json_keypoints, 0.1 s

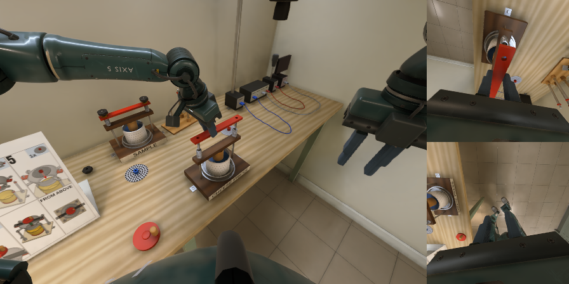R 332 -234 318, 0 0 -100, -50 -87 0, 31. L 509 52 235, 24 -23 -94, 70 71 0, 24. Base. Head 5 42. Camera 113 7 547, 74 6 -67, 9 -100 0
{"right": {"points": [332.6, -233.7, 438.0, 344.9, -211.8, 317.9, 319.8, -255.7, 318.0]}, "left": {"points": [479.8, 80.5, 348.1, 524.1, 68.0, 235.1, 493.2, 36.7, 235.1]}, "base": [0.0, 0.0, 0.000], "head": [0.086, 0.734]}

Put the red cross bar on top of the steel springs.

{"right": {"points": [332.6, -233.9, 438.0, 344.9, -212.0, 317.9, 319.9, -256.0, 318.0]}, "left": {"points": [478.7, 80.6, 343.1, 521.0, 65.8, 230.1, 494.4, 38.7, 230.1]}, "base": [-0.1, 0.1, 0.000], "head": [0.083, 0.734]}
